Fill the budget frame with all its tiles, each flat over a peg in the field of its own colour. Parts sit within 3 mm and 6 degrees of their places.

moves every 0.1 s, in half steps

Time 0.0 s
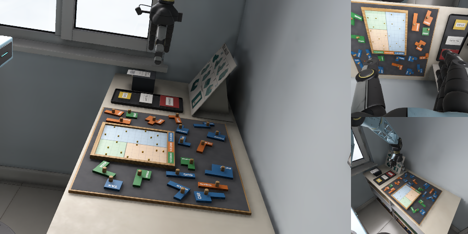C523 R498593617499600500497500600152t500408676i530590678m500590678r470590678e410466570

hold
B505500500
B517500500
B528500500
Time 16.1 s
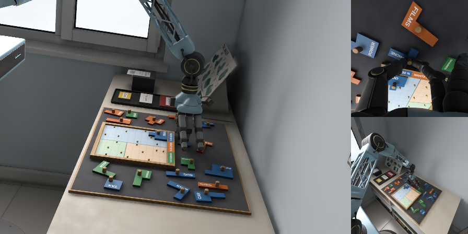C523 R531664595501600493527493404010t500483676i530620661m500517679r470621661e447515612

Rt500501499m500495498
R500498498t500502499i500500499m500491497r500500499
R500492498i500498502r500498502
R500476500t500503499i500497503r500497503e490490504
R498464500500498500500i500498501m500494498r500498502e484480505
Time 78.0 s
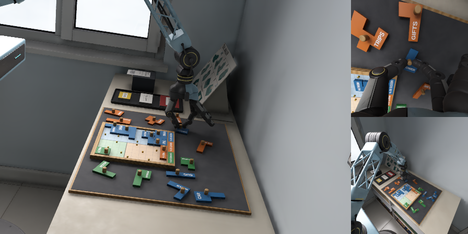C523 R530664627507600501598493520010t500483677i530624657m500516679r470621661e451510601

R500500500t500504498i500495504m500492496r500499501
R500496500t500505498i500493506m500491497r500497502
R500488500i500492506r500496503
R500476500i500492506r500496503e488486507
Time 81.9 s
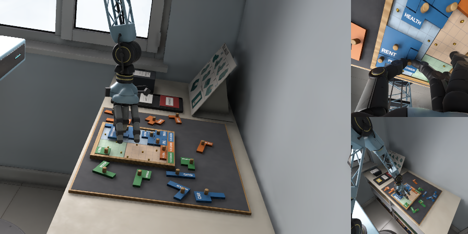C523 R473661588501600493540493409009t500483676i530606670m500515679r470606671e428485603

R498504500t500499500m500501500
hold
Rt500499500m500501500
Rt500499500
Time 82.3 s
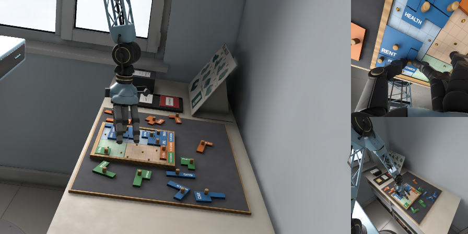C523 R473661588501600493540493409012t500482676i530606670m500517679r470606671e428485603

Rt500496500m500503500
Rt500493500i500506496m500505500r500506496
Rt500495499i500512492m500504499r500512492
Ri500515490m500502499r500514490
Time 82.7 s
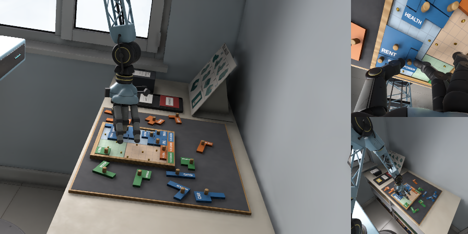C523 R473661588501600493540493409021t500476676i530614665m500521678r470615665e428485603

R500498498t500500499i500512491r500511491
R500490498t500501500i500507494
R500480500i500504497r500504496
R500470500
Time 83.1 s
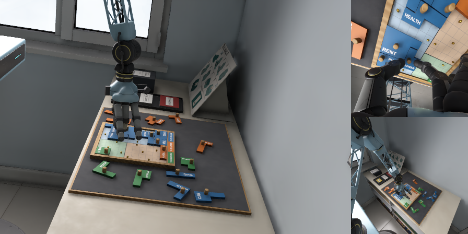C523 R473658588501600493540493409020t500477676i530624657m500521678r470619662e426484603

R500468504i500501499
R499472518500492500500
R498482538500480500500
R495492566500464500500
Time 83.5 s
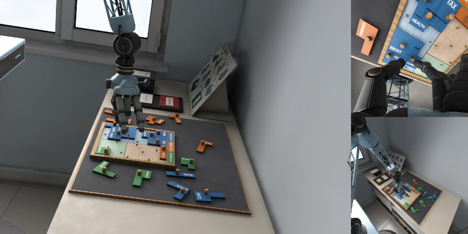C523 R472653593502600494548493412020t500477676i530624657m500521678r470619662e421480604

R494498592500450500500
R493500610500440500500
R493502612500440498500
R492512592500450498500
